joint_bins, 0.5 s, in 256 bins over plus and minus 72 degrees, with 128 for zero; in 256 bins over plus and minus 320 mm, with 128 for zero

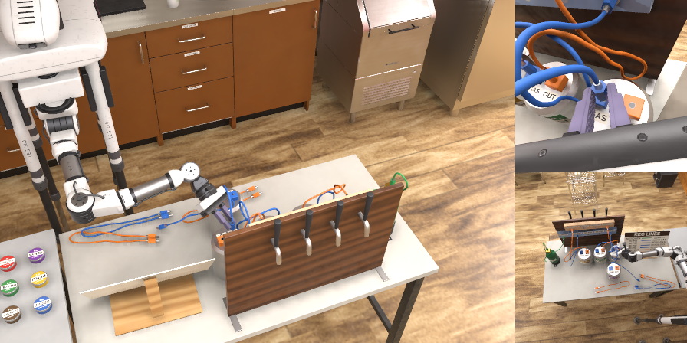R joints 5 79 -88 103 -151 75 72, 740 456 981, 70 40 -59, 50 -87 1, 17. Torso joints 681. Base. Camera 1899 95 2450, -66 26 -71, 36 93 1

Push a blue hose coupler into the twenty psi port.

124 128 128 122 128 126 127 1 128 128 128 128
